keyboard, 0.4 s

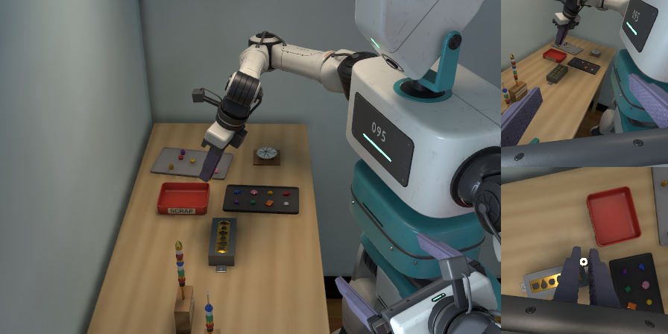R -107 793 1168, -34 93 15, 40 0 92, 12. L 193 600 644, -27 32 91, 89 -29 36, 128. Base. Camera 1780, 0 55 83, 100 1 0

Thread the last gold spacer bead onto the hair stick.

R> d8 r14 s68 q17 x4
